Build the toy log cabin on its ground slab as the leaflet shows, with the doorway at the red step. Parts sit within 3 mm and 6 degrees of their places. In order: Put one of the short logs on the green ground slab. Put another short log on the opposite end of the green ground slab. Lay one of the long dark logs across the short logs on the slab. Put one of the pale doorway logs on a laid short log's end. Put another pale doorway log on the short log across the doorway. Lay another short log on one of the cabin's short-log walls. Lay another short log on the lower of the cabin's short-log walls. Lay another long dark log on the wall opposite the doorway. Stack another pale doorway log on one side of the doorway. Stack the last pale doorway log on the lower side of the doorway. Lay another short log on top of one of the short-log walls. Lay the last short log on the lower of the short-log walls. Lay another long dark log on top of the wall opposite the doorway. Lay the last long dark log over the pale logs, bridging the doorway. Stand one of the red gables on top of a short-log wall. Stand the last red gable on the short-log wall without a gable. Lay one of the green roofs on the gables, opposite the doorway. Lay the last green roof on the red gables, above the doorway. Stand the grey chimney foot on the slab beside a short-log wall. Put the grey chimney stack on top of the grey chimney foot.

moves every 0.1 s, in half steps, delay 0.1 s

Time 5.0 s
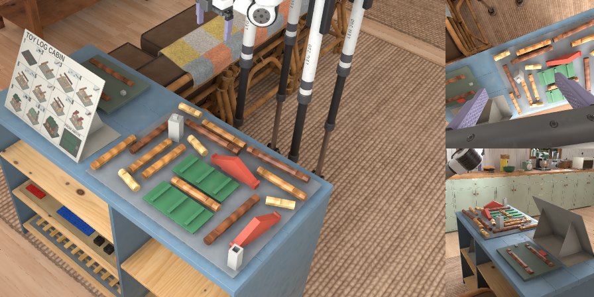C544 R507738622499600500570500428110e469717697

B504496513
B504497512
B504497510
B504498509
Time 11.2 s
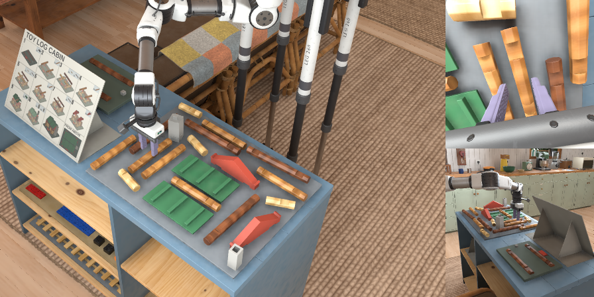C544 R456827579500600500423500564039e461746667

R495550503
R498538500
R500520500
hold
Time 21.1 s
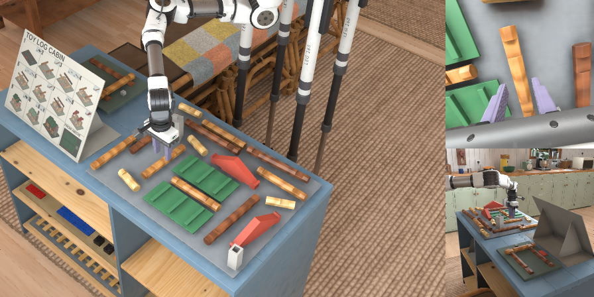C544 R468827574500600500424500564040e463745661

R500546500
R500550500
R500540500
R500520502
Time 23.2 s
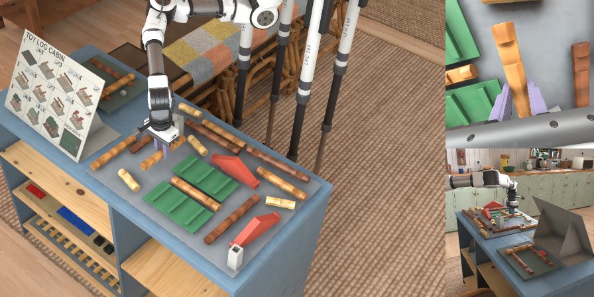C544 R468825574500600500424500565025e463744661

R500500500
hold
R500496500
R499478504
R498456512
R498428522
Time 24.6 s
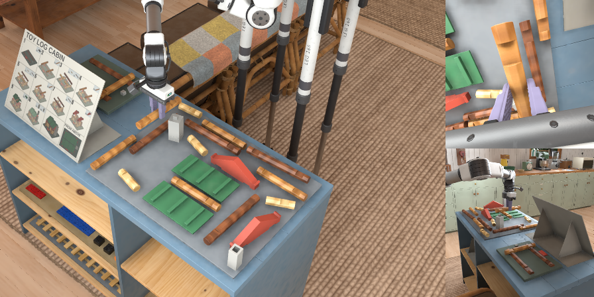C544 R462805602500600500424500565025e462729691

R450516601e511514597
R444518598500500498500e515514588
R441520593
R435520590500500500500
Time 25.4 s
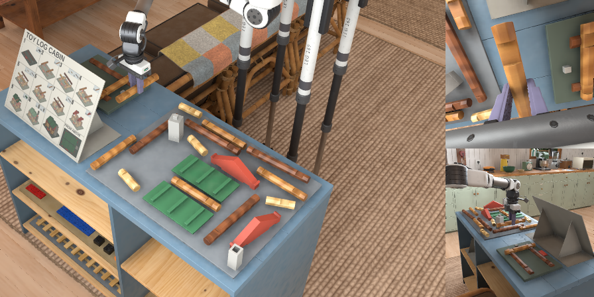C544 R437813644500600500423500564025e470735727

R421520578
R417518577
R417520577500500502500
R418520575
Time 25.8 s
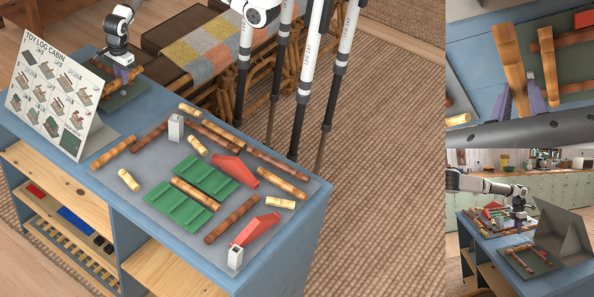C544 R423816658500600500423500564025e472738731

R416520573
R416520573500500500500
R416520573
R416520573
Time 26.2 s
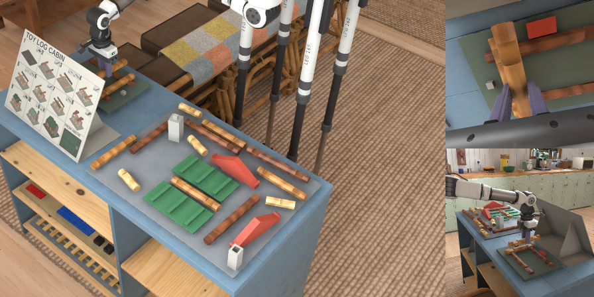C544 R406820674500600500423500564025e472744733

R417520571500498502500
R421522569
R428524564
R449530546
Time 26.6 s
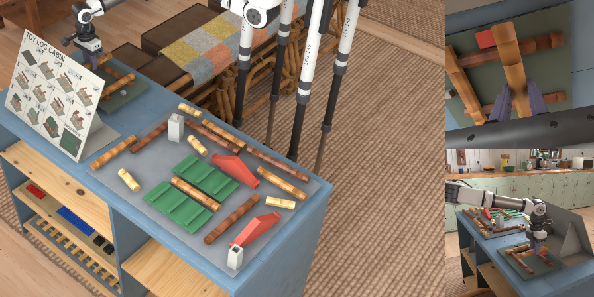C544 R389824690500600500422501563025e469750729

R469532527
R486522510
hold
hold
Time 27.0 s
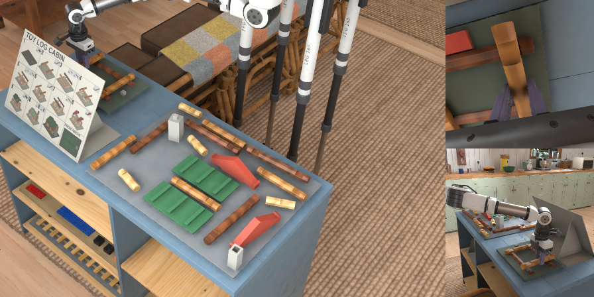C544 R382830697500600500422500563025e466756724

hold
R500506500
R500514500
R500518500
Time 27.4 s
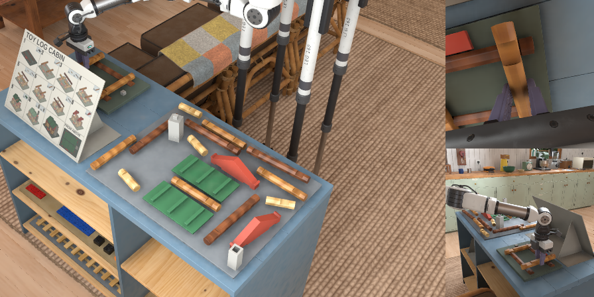C544 R382830697500600500422500563025e466756724

R498514500
R500512500
R500512500
R500510500
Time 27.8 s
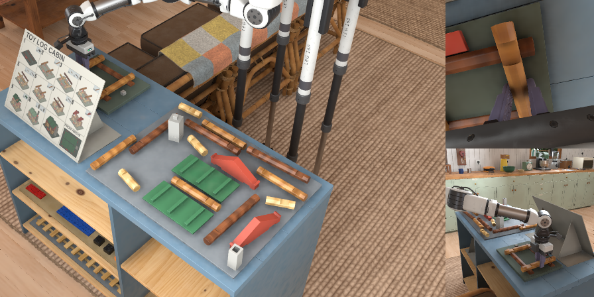C544 R381833697500600500422500563025e466758724

hold
hold
R500504500498500500512
hold
hold
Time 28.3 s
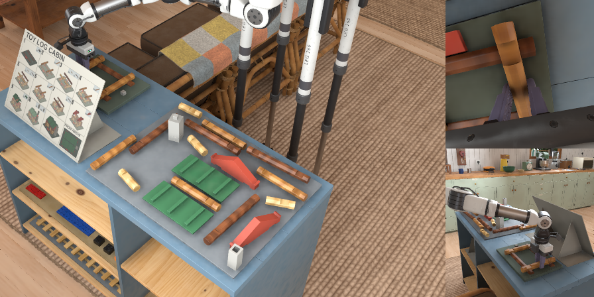C544 R381834697500600500422500563025e466758723

hold
hold
hold
R500496500
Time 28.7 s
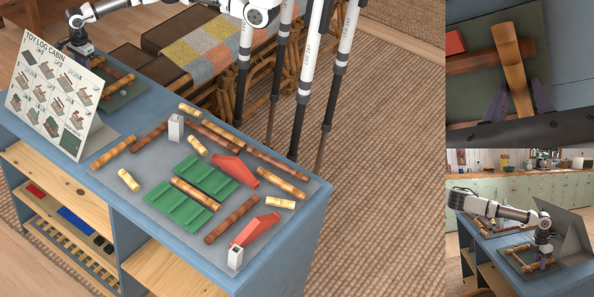C544 R381835697500600500422500563037e466758723

R500478500
R502458498
R511444494500504500500
R523444484500510500493
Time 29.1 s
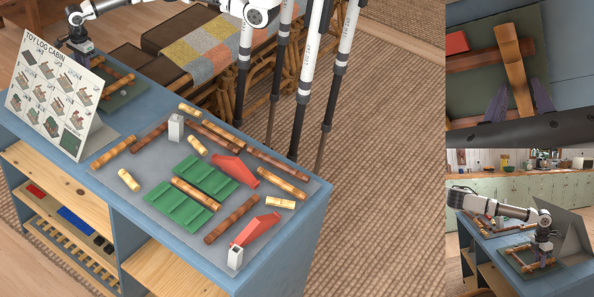C544 R382831697500600500423500563037e466756724

R548460468500518500500
R571480452500528500500
R590490441500534498500
R594494437500536498500
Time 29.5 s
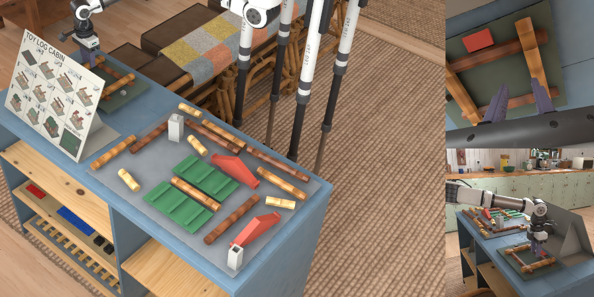C544 R391822690499600500431500572036e470748731

R597494436500536498500
R597494436500536498500
R599494434500536498500
R597494434500536498500
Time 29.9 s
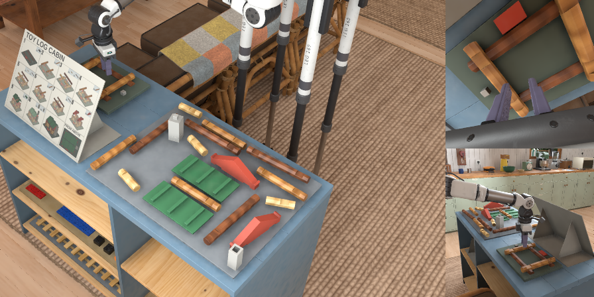C544 R410821677499600500451500587030e475741737

R597494434500536498500e504478499
R597494434500536498500
R597494434500536498500
R597494436500538498500
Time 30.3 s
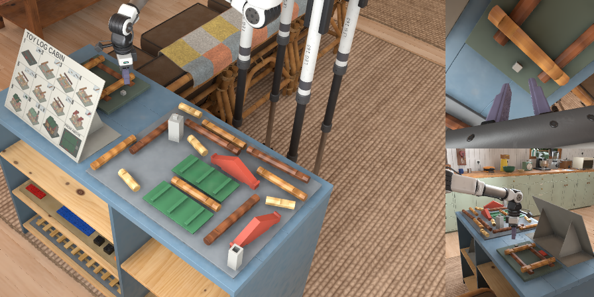C544 R430820663499600500475500597030e476736736

R597494436500538498500
R597494436500536498500
R597494436500536498500
R595492435500536500500
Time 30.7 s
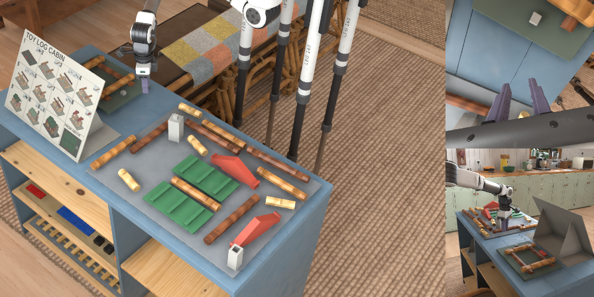C544 R449819649500600500501500600030e474730731

R595492435500536500500e479486446
R597492436502536498500e471512444
R597494436500536498500e470526442
R594494437500538498500e474514430
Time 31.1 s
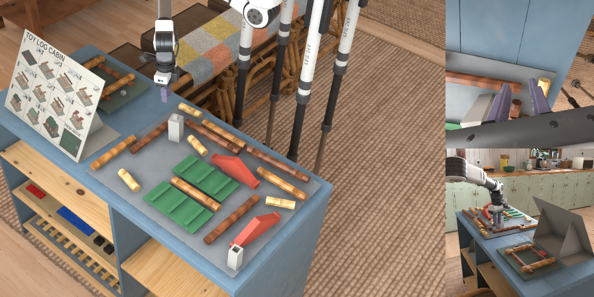C544 R469818635499600500527500596030e469728720

R594496437500538500500e476502417
R592502439502536500500
R583524445500530500500
R567546455500524498500
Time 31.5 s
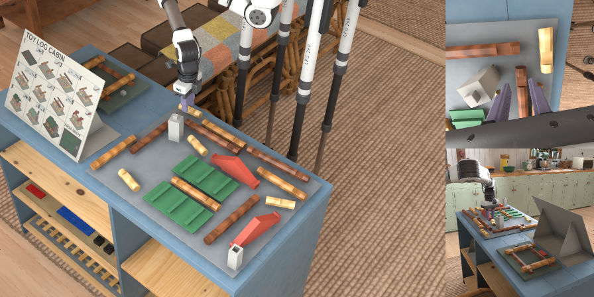C544 R488817622499600500551500586030e464730703

R544556471500518498500
R525550482500510500500
R511530494500504500500
hold
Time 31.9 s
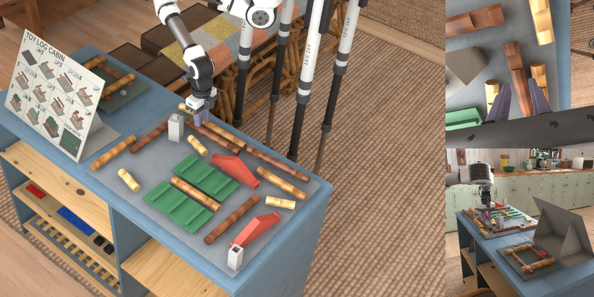C544 R498827614500600500562500579030e461735689

R500500500
hold
R500502500
R498508498
R496514497
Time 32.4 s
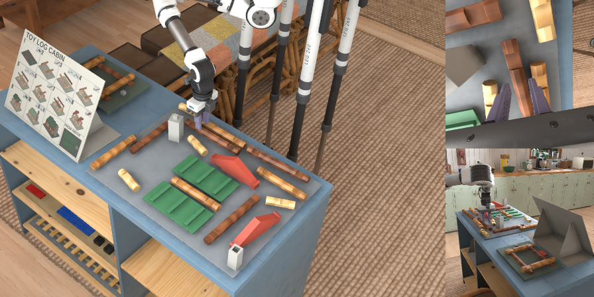C544 R499829614500600500562500579030e460736688

R498518498
R498518500
R500512500
hold
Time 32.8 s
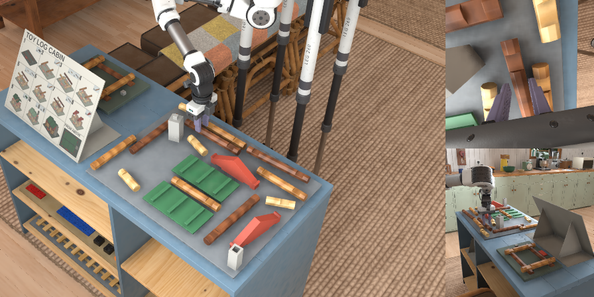C544 R498832614500600500562500579030e460738687

hold
hold
R498508500
R498514500
R500520500
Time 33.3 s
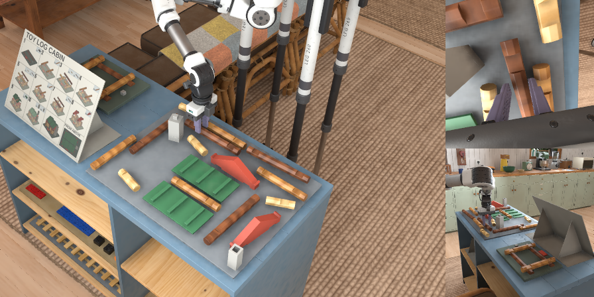C544 R498833614500600500562500579030e460738687

R500520500
R500514500
hold
hold
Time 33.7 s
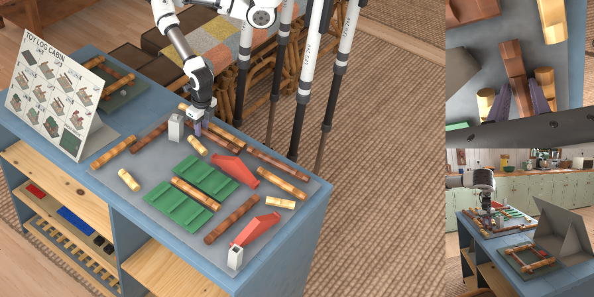C544 R498837614500600500562500579030e460741686

R500498500500500500470
hold
R500500500
hold
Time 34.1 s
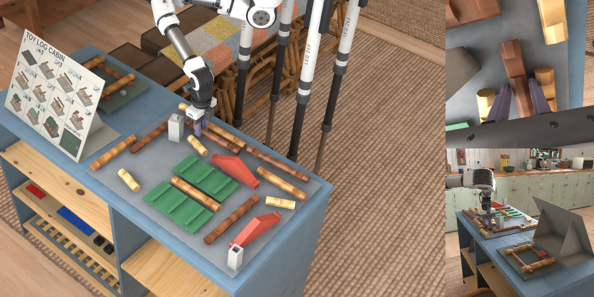C544 R498837614500600500562500579030e460741686

hold
hold
R500498500
R500490500
R500476500
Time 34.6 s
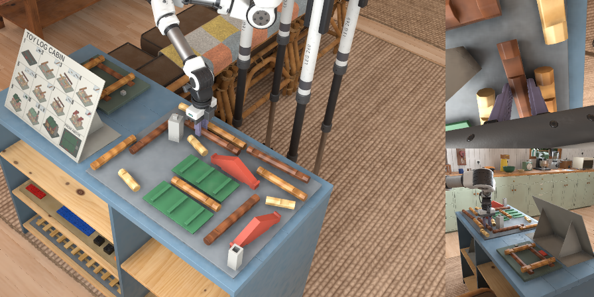C544 R498836614500600500562500579025e460740686

R500460500
R500450500
R500456502
R500470500
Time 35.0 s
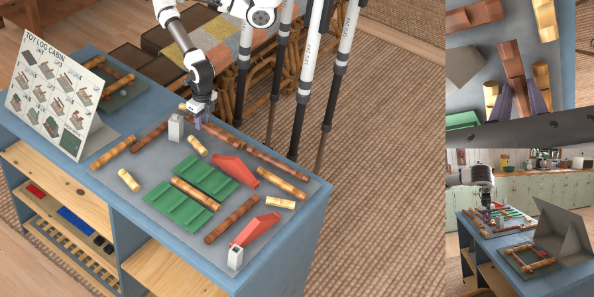C544 R498828614500600500562500579025e460736688

R500486500
hold
hold
hold
R486494512
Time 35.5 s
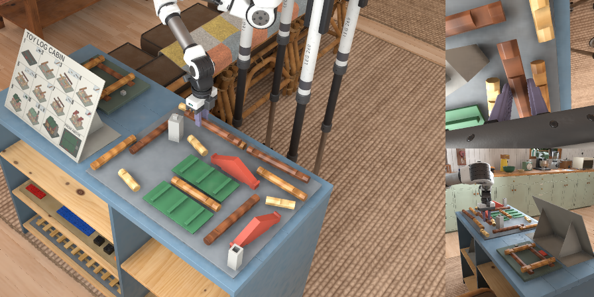C544 R498825614500600500562500579025e461734689

R467490527
R443490547498500500500
R428494563
R419498571
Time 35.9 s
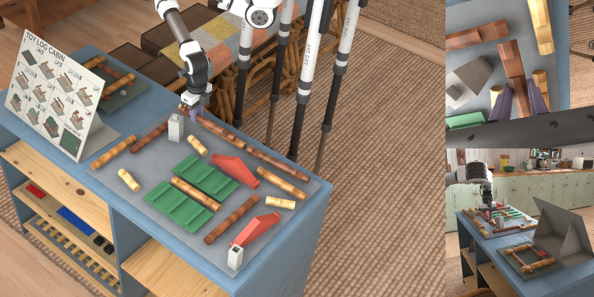C544 R492824619500600500562500579025e462732698

R416498573500502500500
R416498573
R417498571
R417498571
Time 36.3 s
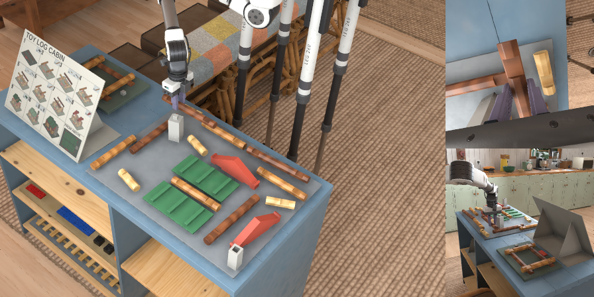C544 R475823635500600500562500578025e468730718

R414496572e533506569
R414496572
R417498571
R417498571500502502500
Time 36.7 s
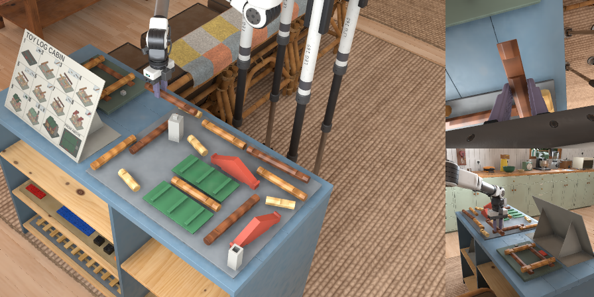C544 R458823650500600500562500578025e474731732

R416498573
R414498572
R414498572500500500500
R416500573
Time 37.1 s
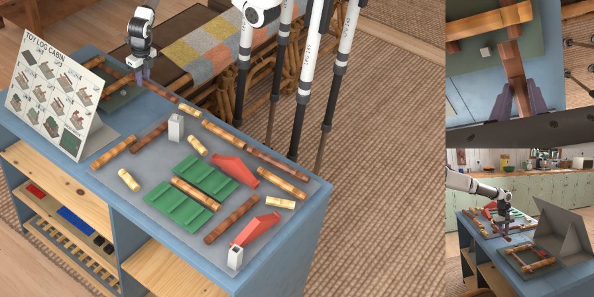C544 R441822665500600500563500578025e480732741

R416500573
R416500573
R414498572500502500500
R417500571
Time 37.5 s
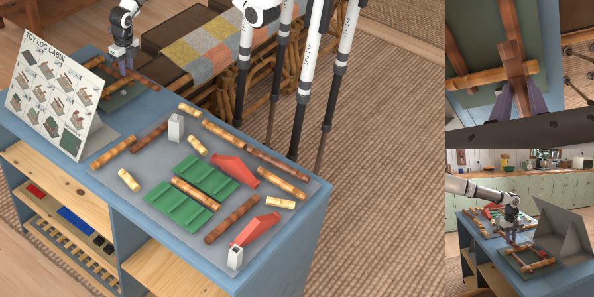C544 R424822681500600500563500578025e482735744

R417500571
R419502569500500502500
R426504562
R447514546
